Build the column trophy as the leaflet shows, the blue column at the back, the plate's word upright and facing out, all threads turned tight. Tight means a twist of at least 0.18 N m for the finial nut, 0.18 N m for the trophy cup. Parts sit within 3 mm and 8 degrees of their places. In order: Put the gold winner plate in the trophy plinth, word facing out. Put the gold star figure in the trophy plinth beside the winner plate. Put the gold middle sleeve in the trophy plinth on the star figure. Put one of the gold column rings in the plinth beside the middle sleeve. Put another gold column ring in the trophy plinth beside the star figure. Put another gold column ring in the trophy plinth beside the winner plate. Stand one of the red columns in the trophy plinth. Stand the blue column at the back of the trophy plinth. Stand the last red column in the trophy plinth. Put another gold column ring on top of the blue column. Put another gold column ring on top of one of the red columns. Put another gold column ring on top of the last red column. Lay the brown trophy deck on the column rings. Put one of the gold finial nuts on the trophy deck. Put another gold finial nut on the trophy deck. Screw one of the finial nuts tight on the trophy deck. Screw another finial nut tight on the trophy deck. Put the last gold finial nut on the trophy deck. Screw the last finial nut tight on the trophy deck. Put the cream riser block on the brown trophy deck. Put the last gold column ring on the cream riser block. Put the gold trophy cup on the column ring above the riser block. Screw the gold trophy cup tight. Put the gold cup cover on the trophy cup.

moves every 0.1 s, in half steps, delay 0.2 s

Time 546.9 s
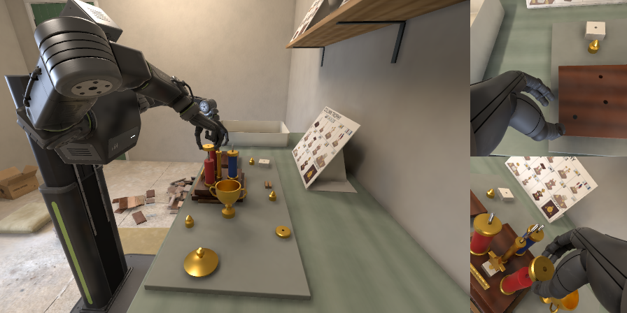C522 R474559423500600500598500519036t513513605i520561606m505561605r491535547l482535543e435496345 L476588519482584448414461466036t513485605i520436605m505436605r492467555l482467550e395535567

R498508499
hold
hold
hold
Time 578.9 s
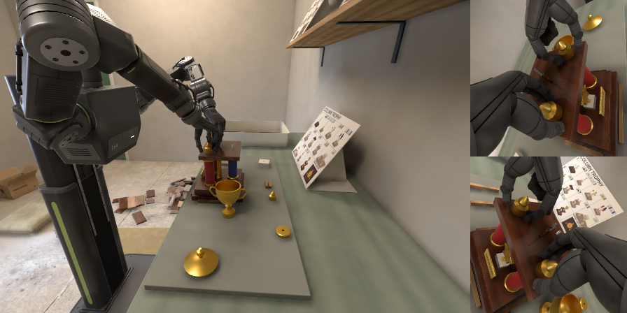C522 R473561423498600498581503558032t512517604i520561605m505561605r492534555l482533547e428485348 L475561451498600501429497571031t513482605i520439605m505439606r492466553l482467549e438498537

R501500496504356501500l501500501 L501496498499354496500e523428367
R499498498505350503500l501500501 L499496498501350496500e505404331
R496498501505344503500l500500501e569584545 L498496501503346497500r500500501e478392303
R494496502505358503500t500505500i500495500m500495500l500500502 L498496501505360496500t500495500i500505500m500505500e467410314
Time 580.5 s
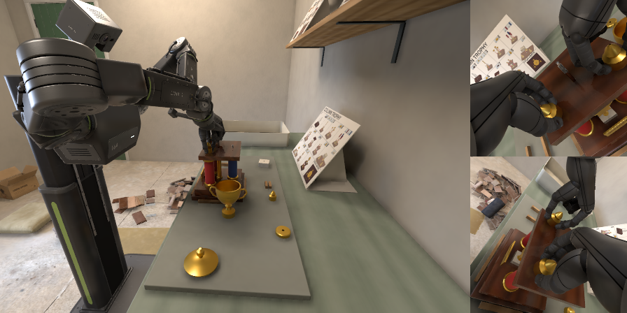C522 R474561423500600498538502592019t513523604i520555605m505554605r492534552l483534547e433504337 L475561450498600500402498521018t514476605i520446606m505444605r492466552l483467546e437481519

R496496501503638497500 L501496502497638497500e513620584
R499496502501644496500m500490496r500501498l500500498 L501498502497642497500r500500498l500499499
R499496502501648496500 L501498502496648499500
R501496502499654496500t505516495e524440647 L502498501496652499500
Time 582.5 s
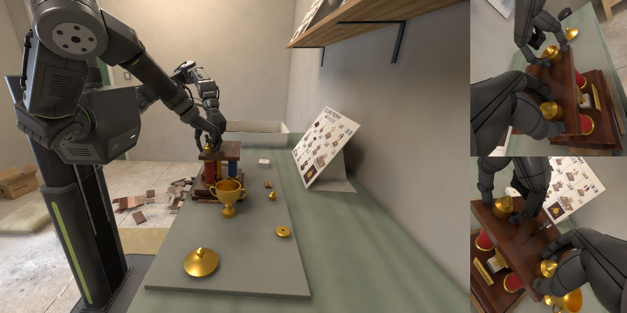C522 R473561423499600499594502535032t512518604i520561605m505562606r492534552l482533547e429481355 L476561451499600502450498586031t513483605i520438606m505439606r492467553l482468548e439502539

R504496499504362499500l500500501 L501494498499360496500r500500501
R504498499504358499500l500500501 L501494498501356496500e528430376
R500498500504350501500r500499501 L499496496501350496500r500499501e514410342
R498498499507344502500 L499498498503346495500e486392309
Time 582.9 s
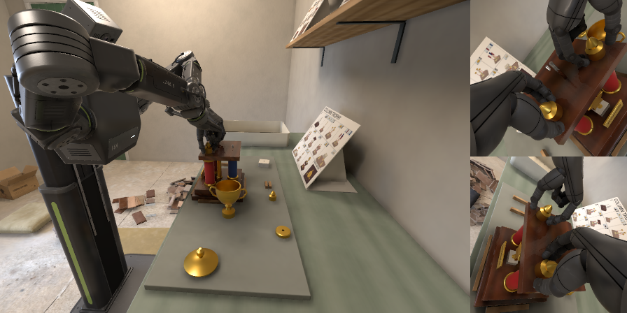C522 R473561423500600497546503589032t512518604i520561605m505562606r492534554l482532549e430496340 L475561451497600500405498530031t513483605i520439606m505439606r492467555l482468550e439493531

R496496501507346504500t501502500i500498500m500497499 L498496501503348495500t500497500i500504500m500504500e468398301
R494496502507382504500t501507500i500493500m500491499 L499494502503384495500t500492500i500507500m500506500
Rt500504500i500496500m500496500 L499494502503428495500t500495500m500506500e478464406
Rt500506499m500498499r500500499 Lt500495500i500505499m500502499
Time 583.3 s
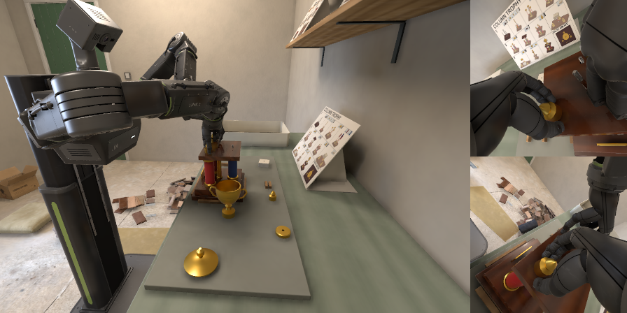C522 R474561422501600498469502595029t512519604i520560605m505560605r492534555l482532550e440512341 L475562450498600499412498453027t513481605i520441606m505441606r492466555l482468550e440478506

R495498504501494502500t501510497i499497499m500496498r500500498l501500498 L496496501502494499500t500497499m500503498
R496498501500540500500r500500497 L496498501502540499500t501489497i499506498m500506497r499500499l500499499
R497498503500588500500t500507498i500498499m500498499e459468455 L498498501500588500500t502483495i499509498m499509497r499500497l500500498
R497498503499626498500t500508498i500497499m500497499r500500498l501500498 L496498501500626500500t502482494i498510497m499510497e503530630
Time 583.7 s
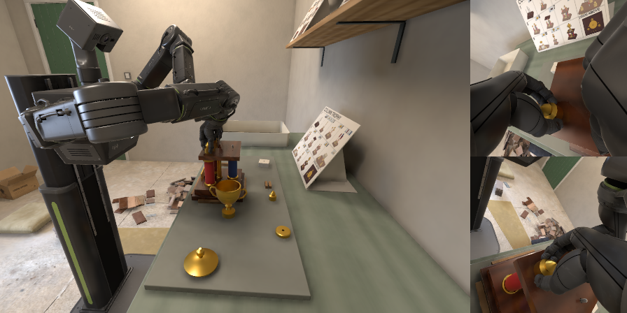C522 R474561423500600500451500587021t513523604i519557605m505557605r492534554l482533549e444516345 L476561451500600500423500437021t513478605i520445606m506444605r492466555l482468550e437474495

R497496503500644500500m500496499r500500498 L496496501499644498500t501482494r500500498l501500498e508560662
R497496503502646499500t502510497i499496499m500495498r500500498l500500498 L497498503499646498500r500500498l501499498e510584670
R497496503504640499500t503512497i499495499m500494498r500500498l500500498 L497498503498642499500i499509497r500500498e506602664
R495496504505634496500t503513496r500500498e459386538 L499498504498638499500r500500498l500500498
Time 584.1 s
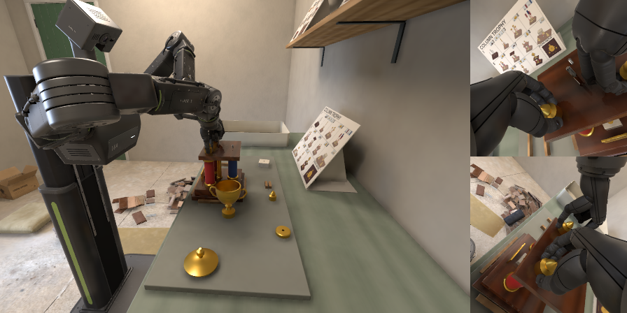C522 R474561423500600497512503599020t512524604i520557605m505556604r492533551l483533546e436509338 L475561450499600500400499494018t514476604i520446605m504445606r491466552l482467547e437477509

R495496504504632499500t503516495i499493498m499493498r500501498l500501498 L499498504498636499500e497600615
R497496503503636497500i499493498e500434566 L501496502497636497500t500483494r500500498l500500498e505610592
R499496502503640497500r500501499 L501496502495640497500e519624569
R499496502501646496500 L501496504495644497500
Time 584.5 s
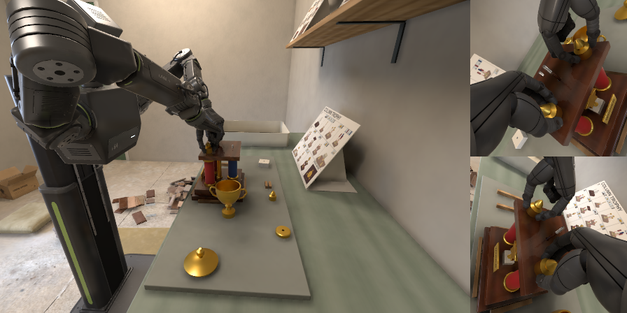C522 R473561423498600498574502567019t512525603i520556605m505556604r492534549l482533544e429491342 L475561451498600501422498562018t514476604i520447605m504445606r492466550l482467545e437490532

R501496502501652496500e525444634 L502498501496650499500r500499498l500499499
R501496502499654496500t504514496i499492498r499501499l500501499e522446654 L502498501494654500500
R501496502497656497500e514454664 L500496500494658502500t498483494e566568444
R499496502495646497500e500458664 L499496498492648502500e565544428
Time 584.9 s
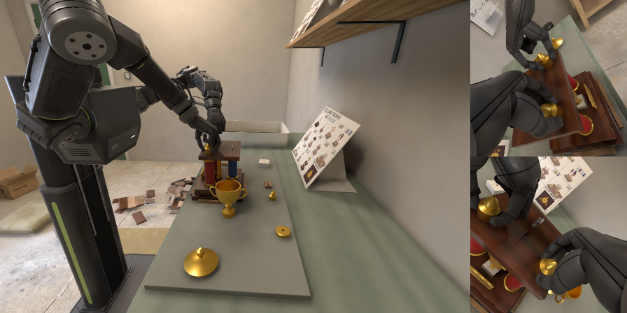C522 R473561423498600501600502496019t512525604i520556605m504556604r492534548l482534544e431483356 L475561451500600503486497599018t515476604i521446605m504445605r492466548l482466544e441508540

R499496502495608497500e492470627 L499496498495608504500
Rt503516495m500495498r500501499l500501500 L499496496495564504500
R496496501 Lt497484495i498510497r500499499l500499499
R496496499500510500500
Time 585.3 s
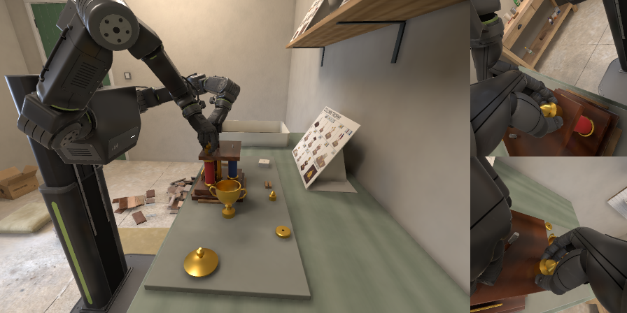C522 R474561423500600500574500432019t512524604i520555605m504555604r491535547l482535543e432475379 L476561451500600500554500584018t514476604i521446605m504444606r492465548l482466543e450516532

hold
Rt503513496i499494498m501495498
Rt502507498i499496499m501497499 Lt498488496i499507498m500507497
Rt501502500i500499500m500499500 Lt500496499i500502499m500502499
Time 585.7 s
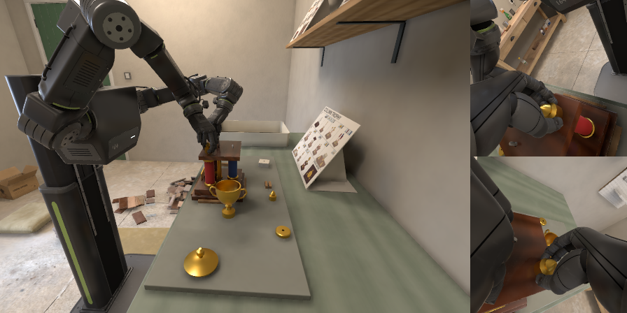C522 R473561423500600500568500427019t512525604i520556605m504556605r491536547l482535543e431474383 L475561451500600499561501580018t513476604i520446605m504445606r492465547l481465542e451517530

R499498498t500499500i500501500m499500500 L499498496502498499500t500501500i500499500m500499500
R499498498500498500500t500499500m499501500 Lt500501500i500499500m500498500
R499500498500488500500t500498500i500502500m500502500 L499498496500486500500t500501500i499498500m500498500
R499500498500448500500t500498500i500502500m500502500 L499498496500448500500t500502500i499498500m500498500
R498500499500404500500t500498500m500502500e501514406 L499498498500404500500t499504500i499494500m500495500r500500501l500500501e457474554
R498498499500370500500 L498498499500370500500t499504500m500496500r500501505l501502502
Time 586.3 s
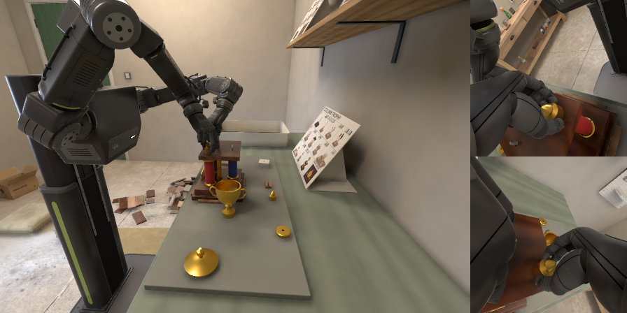C522 R474561423500600500569500428024t512522604i520558605m504558605r491536547l482535543e431474383 L476561451500600500559500581023t514479604i521444605m504443606r492465547l481465542e452517530

R495498497500352500500 L495496497500354500500t499502500i500497500r500501504l500501504
R495498497502350499500 L495496497498350501500m501500500l501502505e438414532
R495498497502352499500t500499500r500500501l500500501 L495496495496354499500r500502503
R497498497502354499500e487572371 L493496498496358499500l500501503e466410482
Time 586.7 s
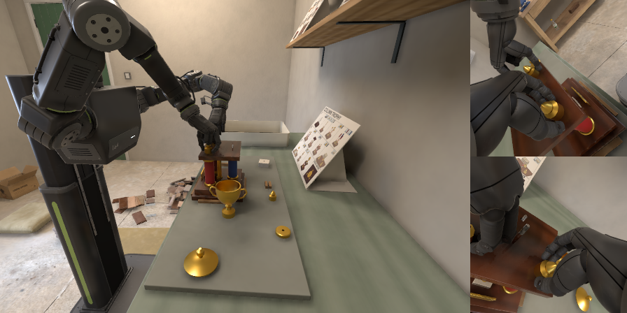C522 R474561423499600499597501476027t512520604i520559605m504560605r491536547l482535543e431477367 L476562451500600502506498600031t513482604i520438606m504438606r492466550l482466545e444511538

R497500497501356498500t501498500i500501500m501501500r500497503l501498504e496590383 L493496498496358499500r500501502
R499498498503356497500r500498505l500499503e513628390 L497496497497358497500r500500501e509440442
R501498498505358496500i500501500r500499503l501498503e527646411 L501494496497356497500r500500501l501500501
R503498497506356498500m500501500r500500502l501499503 L503494497498354494500r500499501e529438388
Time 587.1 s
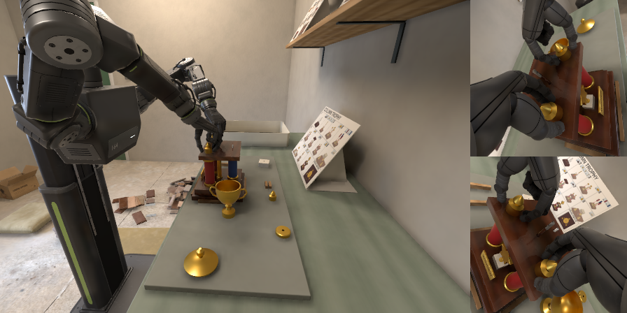C522 R473561423498600498586503552029t512519604i520560605m505560605r491535548l482535544e429486347 L475562451498600502435498576031t513482604i520438606m505439606r492467553l482467549e438498537

R503498495504352501500i500501500r500500502 L501496498501350496500e517412352
R499498498505346503500 L499496498503346495500r500499501e498398322
R496498501505342503500r500500502l500500502e570580551 L498496501503344497500e473394298
R495496504507366504500t500505500i500495500m500494500r500500502 L499496502503368497500t500494500i500506500m500506500e468422326
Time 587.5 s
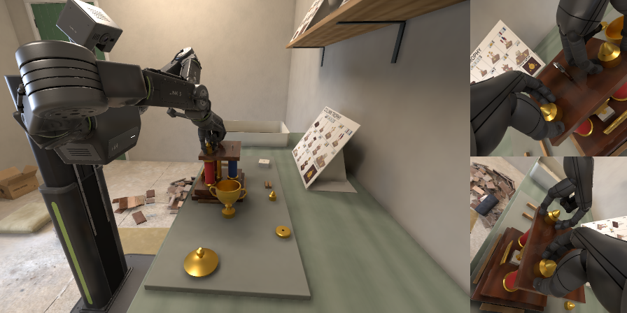C522 R474561423500600497527503596031t513518604i520561605m505561605r491534553l482533548e434507337 L476561450498600499400498509031t513482604i520438606m505439606r492467554l482467550e441488523

R495496505507410502500t500510500i500489500m500489500 L499494502503412497500t500490500i500511500
Rt500504500i500499500m500498500 Lt500495500i500506500m500506500
Rt501507498i499498499m500498498r500500498l500500498 L497496503i500506500m500501499
R496498501500520500500t501514496i499495498m500496497 L497498503501520498500t500494498i499503499m500505498
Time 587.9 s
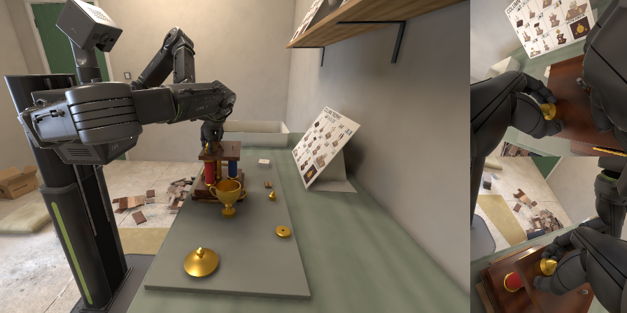C522 R474561423501600499456501590023t513522604i520557605m505557606r492534555l482533550e443517344 L476561450499600499419498442022t513478605i520444606m506442606r492466555l483467550e438474497

R496498501500568500500t501512496i499496499m500496498r500500497l501500498e466476462 L496498501501568498500t501487496i499506498m499508497r500500498l500500498
R496498501500612500500t501509497m500497499l501501498 L496498501500612500500t502482494i498508497m499510496e502524612
R496498501500640500500t501507498m500497499r500500498 L494498502500640500500r500500497e506546650
R497498503502648499500t501509498r500500498l500500498 L497498503499648498500t500482494i499508497m500510496l501500498e511578673
